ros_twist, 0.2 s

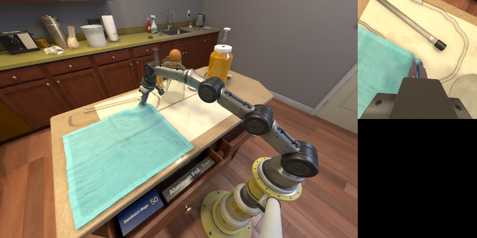R 689 238 40, 37 18 -91, 36 -93 -4, 4. Camera 66 450 497, 58 -44 -69, -61 -80 0

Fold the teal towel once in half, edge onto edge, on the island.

twist: {linear: {x: 0.002, y: 0.000, z: 0.001}, angular: {x: 0.00, y: 0.00, z: 0.00}}
gripper: {position: 0.002}
